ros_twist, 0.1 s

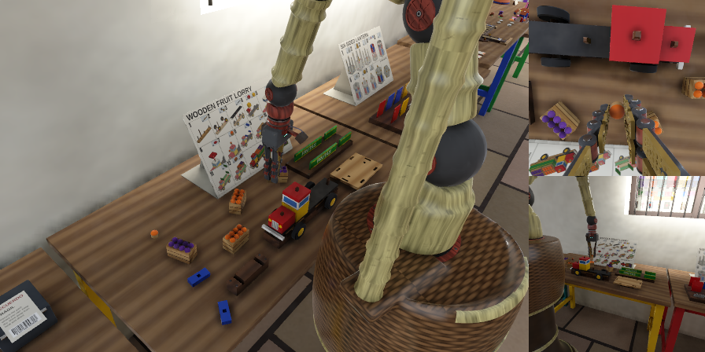R 508 0 147, 2 0 -100, -38 92 -1, 19. Base. Camera -237 570 871, 64 -46 -62, -55 -83 4

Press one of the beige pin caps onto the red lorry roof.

twist: {linear: {x: -0.187, y: -0.023, z: 0.126}, angular: {x: 0.03, y: 0.00, z: -0.22}}
gripper: {position: 0.009}
cmd_vel: {linear: {x: 0.000, y: 0.000}, angular: {z: 0.00}}
